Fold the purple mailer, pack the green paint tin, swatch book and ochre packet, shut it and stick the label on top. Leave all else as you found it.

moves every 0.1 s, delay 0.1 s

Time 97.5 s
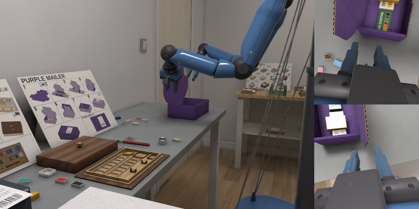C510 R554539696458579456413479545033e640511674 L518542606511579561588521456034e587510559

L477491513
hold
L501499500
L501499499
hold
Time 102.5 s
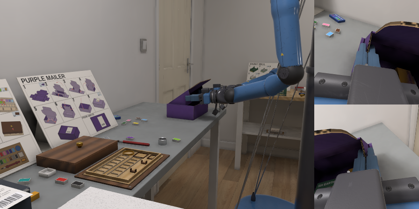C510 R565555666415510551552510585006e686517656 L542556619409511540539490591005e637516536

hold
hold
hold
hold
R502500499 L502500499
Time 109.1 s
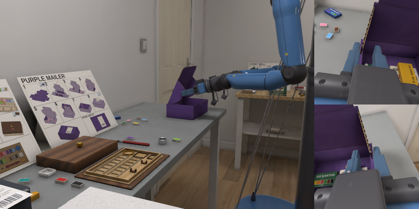C510 R563550668415533542544498590028e690516654 L538550620417532545548502588028e641516536

R501499499 L501500499
R505497497 L505498497
R512495494 L512495494
R522492489 L521491489
R527489486 L526489485
R519492491 L518492490
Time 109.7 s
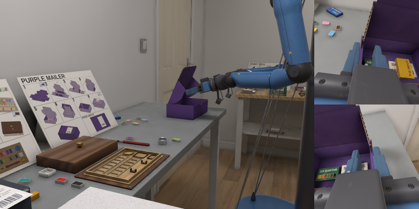C510 R571547664415533542544498590028e698514658 L546547616417532545548502588028e645513528

L506497496
hold
hold
hold
hold
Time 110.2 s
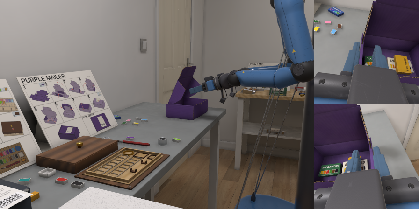C510 R572546663415533542544498590028e699513659 L548546615417532545548502588028e646512527

R508506506507496492486 L501500489490502502500
R514513513513492484482 L500501479480504504500
R516513515513490482500 L500500477478506505500
R516510513513489483486 L501499479478507505500
R515506511514488486500 L502497481479509505500
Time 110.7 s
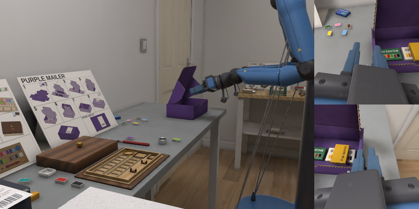C510 R579552669419546538526471592004e705511654 L548546605418540540554532578028e652510526

R513504509513488488495 L503496482479510505503
R512503509512488489500 L504494484480510506500
R510503511511489490500 L505493487480511506505
R505509515507492490500 L504491491480513506500
R498517518501495489500 L502489495479515507505
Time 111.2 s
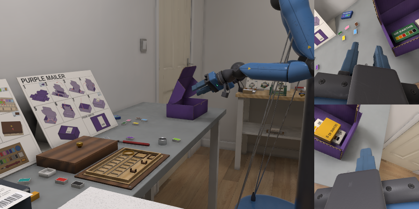C510 R585555675423555531499450586000e708510645 L551543597422548540563563546033e661507527

R486526520490499489500 L499487501478516507500
R477532520480503489500 L497486507477517507505
R472529517475506491500 L495485514477519505500
R470523514473507492500 L492483521477519503503
R471514512473507492500 L490479526476515502500
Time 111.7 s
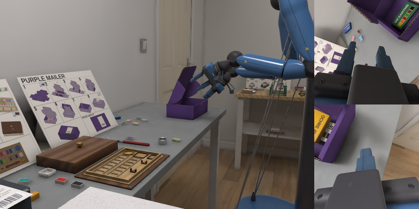C510 R573569685436576511498484599000e682517645 L549534603431558543562578493046e654512532

R472506510473508492500 L489474529476510500500
R472500510472508492500 L492467530479504497500
R472493511472506492500 L498463530484499495500
R472485511472505492500 L507465533491498494500
R471479510473504491500 L513470538497499492500
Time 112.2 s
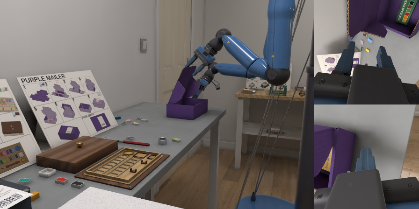C510 R556568691448581475513536592000e654517661 L547517620438574526564567463046e625519553

R469474508473502491500 L516481544504504491500
R467472504474501491500 L517493550511510490500
R465482491478501490500 L518500553516513489500
R464497478484501489500 L518502550518513489500
R469510467489500490500 L512503530512509493500
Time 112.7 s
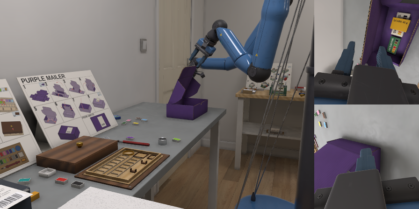C510 R537558688461572442526569568000e626503679 L556512647458576550569562463046e616517566

R476518461493500492500 L504501509505503497500
R489526460497501495500
R500528464499501498500
R504520478 L501500500
hold
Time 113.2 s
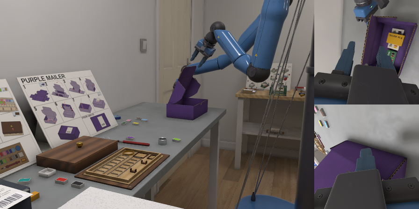C510 R532570670467571437532571563000e618499675 L557512649462575554570562464046e616517566

hold
hold
hold
hold
L500500499
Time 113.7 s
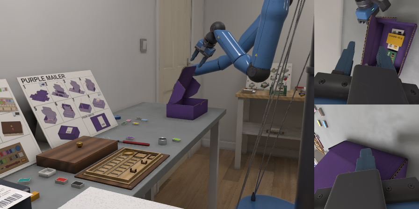C510 R532570670467571437532571563000e618499675 L557512650462575554570562464046e616517566

hold
hold
hold
R503500499 L495510506500501500493
R505500497 L492520512500501500465
R505500497 L494522512
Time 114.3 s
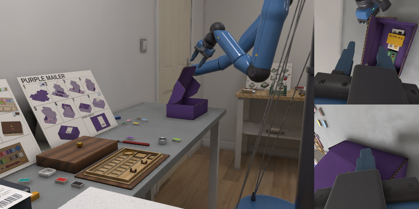C510 R533570670467571437532571563000e620500674 L555516651462575554570562464046e616517566

R503500498 L498519510500500500460
R502500499 L499512506500500500465
L500506502
R501500500500500499500 L500505501500500500500
L499504501
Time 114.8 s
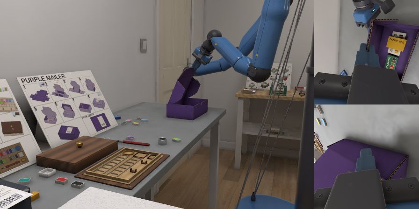C510 R534570669467571438532571563000e621501674 L554522655462575554570562464003e616517566

L499504501501500502500
L500505500503500505500
L502507500505500509500
L503508499506500513500
L503509499508500515500
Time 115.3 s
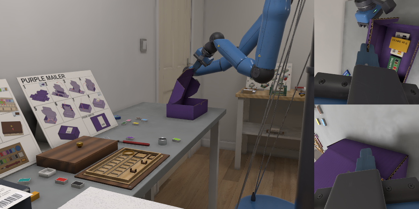C510 R534570669467571438533570563000e621501674 L555523654454567558562571468002e622518558

L503510498508500516500
L503510498508501516500
L503510498508501516500
L503510498509500517500
L502510499508500516500
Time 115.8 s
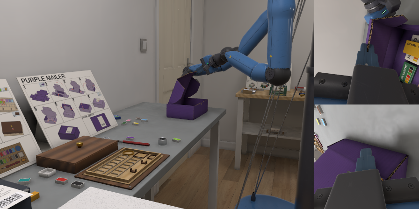C510 R534570669467571437533571563000e621501674 L557526653436538567535592482002e631518542

L502509499507500514500
L501508499506500513500
L501508499506501511500
L501507500505501509517
L501506500503501506500
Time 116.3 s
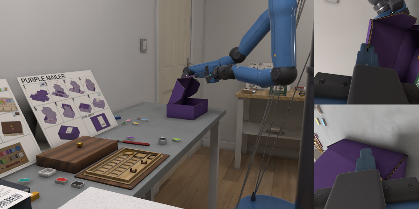C510 R534570669468571437533570563000e621501674 L558530653430510571509599495002e632517538

L501504500
hold
hold
hold
L501501500500500500518
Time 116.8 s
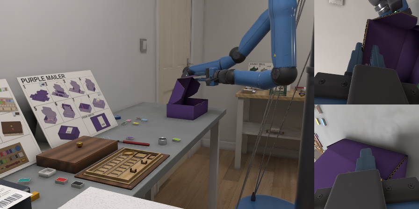C510 R534570669468571437533570563000e621501674 L558531653430506571506600497020e632517538

L502499498499500499500
L505497494498500496540
L511495488496500493540
L517491482495500491539
L511484486496495486500
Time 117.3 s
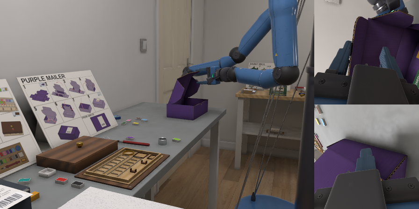C510 R534570669468571437533571563000e621501674 L562529649431515571514599493073e634516532

L498478496496487479500
L490475506495483473500
L487475511494482471500
L485476513495482472500
L482477514495481472500
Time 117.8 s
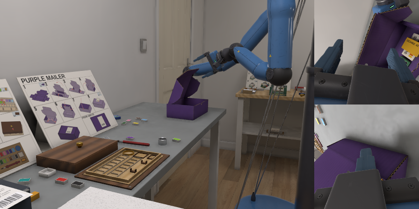C510 R534570669468571437533571563000e621501674 L560517649431552550557582494091e624519555

L480479514495481472500
L480481514495481472500
L485487510496486479500
L493494504498494491500
hold
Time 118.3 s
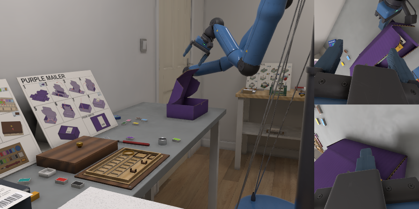C510 R534570669468571437533571563000e621501674 L550508656450583526587549511091e608510586

hold
hold
L501499500
hold
R499501501
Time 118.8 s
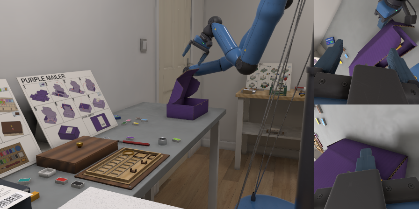C510 R534570669468571437533571563000e621501674 L551508656450583526587548511091e608510586

hold
hold
R501498503500499501515 L498500496500500500474
R502490518501497504500 L490500480501503501500
R503482534503494507521 L481500463503506503465
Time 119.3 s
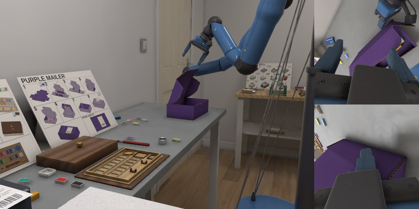C510 R534570671468570437531571563000e621500676 L550508654450583527587549510091e608512583

R506482533505489514500 L479499454504507504500
R510487523508484520518 L482498452503508504466
R512491517509482522500 L484499452503508503500
R512491515509482523506 L484502453504509502492
R513492513510483523500 L481508456505510499500
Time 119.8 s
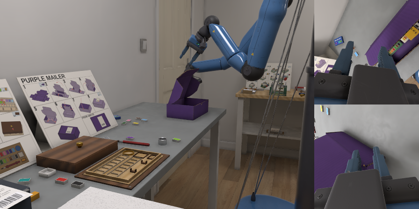C510 R538562686461567436490565575033e626502680 L540508629451577540585553501049e612517564

R513493511511483523506 L478515461506511495500
R513494510511483522500 L476525469507514492500
R513493510512484522506 L475533478507517490500
R513492509512484523500 L477538487507518490500
R514492507512484522503 L480542494508519490500
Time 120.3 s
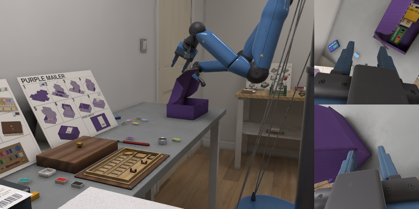C510 R546558692453562437442533575045e635507680 L527521611475576560589543483049e607517557

R515492506513485522500 L484544499509520490500
R515492505513486522500 L488543502510520490500
R514492503512487520500 L492538501512518491500
R514491501512488518500 L494531499514516492500
R516489495511489516500 L496522499512511494500
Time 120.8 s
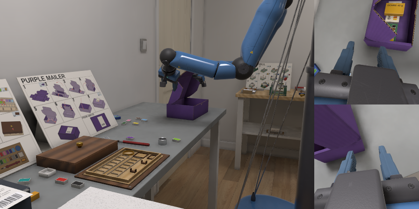C510 R554553695447556437419487557048e643511676 L520544611514562578585533458049e589511556

R519485483509491514500 L499510499506505497500
R517486480506494510500
R510492488503497504500
hold
hold
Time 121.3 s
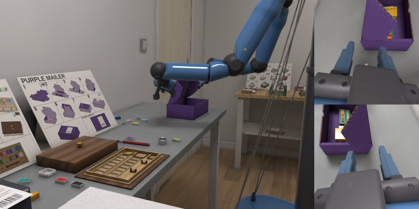C510 R561547688444554438417466544048e651515669 L519547610522554581583534455049e586509556

L499501501
hold
hold
hold
hold
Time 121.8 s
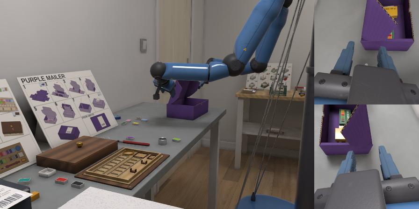C510 R561548689444554437417466545048e651515669 L519548610522554581583534455049e586509556

hold
R500500500
hold
R496500492 L504500508
R489500480499500500500 L511500521500500499500
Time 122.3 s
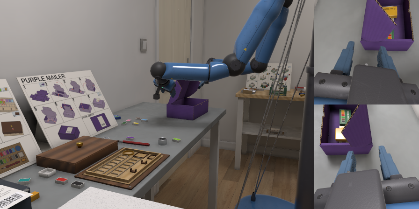C510 R561548688444554437417466545048e651515669 L519548611522554581583534455049e586510556

R485499472 L515500529
R485499472500500500497 L515499529500500500497
R487500474 L515500525501500501500
R489501476501500502500 L515501522501500502500
R491501478501500503495 L514501520502500503500
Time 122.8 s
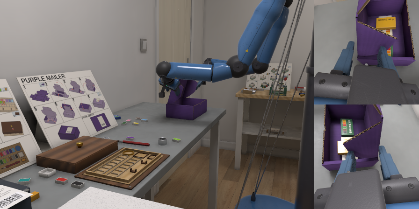C510 R553548674444554437417466545045e651516664 L527548625522554581583534455049e593512560

R492501479502500504485 L513501518503500503500
R492500482502500504500 L510500516502500503484
R493500487501500503492 L507500513502500503476
R493499492501500502500 L504500510
R494498496 L501500507
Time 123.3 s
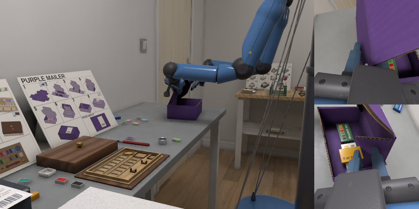C510 R549548665441553439419460544022e653517660 L532548634519552583580540456023e597514561

R496498498500500501500 L500499504
R498499499500500501512 L500500502500500501512
R501500500 L501501500
R504501502500499500524 L501501496500500500524
R508501507 L498502489
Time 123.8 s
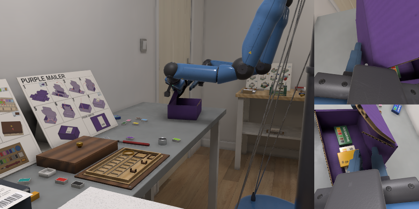C510 R548548664440552439420459544026e653517660 L532548635519552583580541456028e597514561

R512501515500500500517 L494502482500500500515
R515501522 L489501476
R516500526 L485500472500500500497
R516500528 L484499471
R515500528500500500486 L484500472499500500506
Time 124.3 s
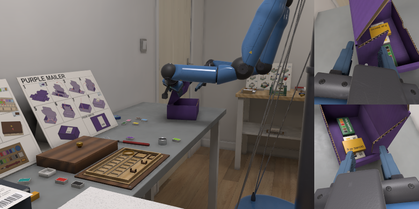C510 R556549675440552439420459544050e654517663 L527549623519552583580541457049e594513558

R505503527499501498500 L489491479494496502500
R490508527497502495500 L496476488488490504500
R482511524494505492487 L501466492484484506524
R482510515490509486500 L505459493485481507500
R484509506487512481494 L508454493488479507514
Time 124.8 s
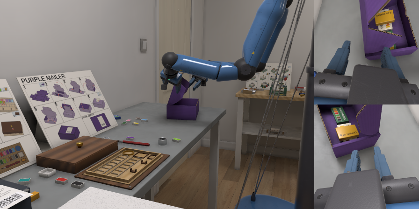C510 R553552689442553439419471551030e645513673 L523537613500568574585539464072e602515557

R485508501486513480500 L511454495491478508500
R486508499486513479494 L515456501492479509505
R487507497487514479500 L520461510492481509500
R488506497488514479495 L523468520492482509500
R488506497488514479500 L524477530493485507500
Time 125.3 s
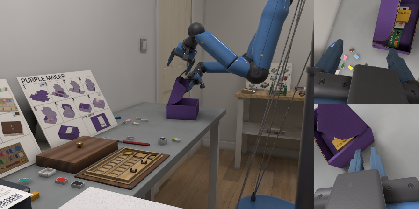C510 R545557689449559438433518572013e636508677 L532514615462576553587549491090e613518559

R488505496488515479495 L523484537494489505500
R489505495488515479500 L522492541495491501500
R489505493488515479494 L522499543496492498500
R490506493489516479500 L523503543496493496500
R490505492490516479500 L525505542496493495500
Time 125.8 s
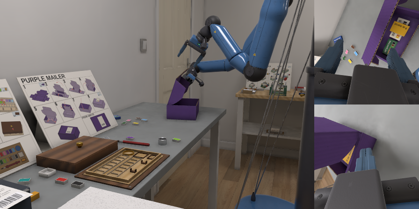C510 R538560686456564437471556578000e628504679 L545508637450579535585552504090e611515572

R490505491490516479500 L527504541496493495500
R491505489491516479500 L526502535496494496500
R492507486491516479500 L515500519
R492510481492515481500
R495517472495511486500
